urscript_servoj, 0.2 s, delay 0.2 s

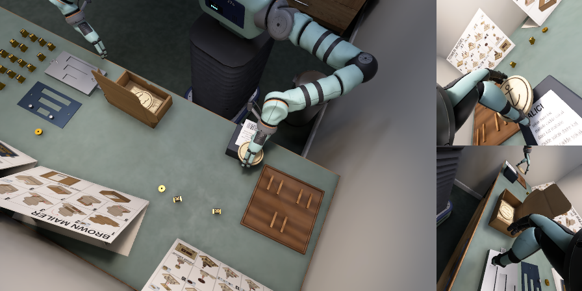R joints 57 77 -33 94 140 -89 -25, 517 -296 129, 0 0 -100, 22 98 0, 62, tips 12 2 105, 17 77 106, 3 76 105. L joints 43 103 -37 122 80 -66 82, 494 400 115, 2 1 -100, -97 -24 -2, 81, tips 13 8 104, 19 -98 100, 3 -90 104. Torso joints 175. Base. Camera 860 437 1022, -32 -15 -93, -59 80 8
servoj([0.9932, 1.3436, -0.5762, 1.6422, 2.4410, -1.5612, -0.4359]) # right
rq_move(60) # right
set_thumb([0.012, 0.002, 0.105]) # right
set_index([0.017, 0.077, 0.106]) # right
set_middle([0.003, 0.076, 0.105]) # right
servoj([0.7555, 1.7956, -0.6429, 2.1235, 1.4010, -1.1456, 1.4371]) # left
rq_move(0) # left
set_thumb([0.013, 0.008, 0.104]) # left
set_index([0.019, -0.098, 0.100]) # left
set_middle([0.003, -0.090, 0.104]) # left
set_torso([0.175])
set_base([0.000, 0.000, 0.0000])

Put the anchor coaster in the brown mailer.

servoj([0.9923, 1.3435, -0.5757, 1.6418, 2.4412, -1.5606, -0.4371]) # right
set_index([0.018, 0.077, 0.106]) # right
servoj([0.9660, 1.5385, -0.7170, 2.2873, 1.4136, -1.5576, 1.7495]) # left
rq_move(20) # left
set_thumb([0.013, -0.005, 0.107]) # left
set_index([0.020, -0.099, 0.100]) # left
set_middle([0.003, -0.079, 0.105]) # left
set_base([0.000, 0.000, -0.0004])
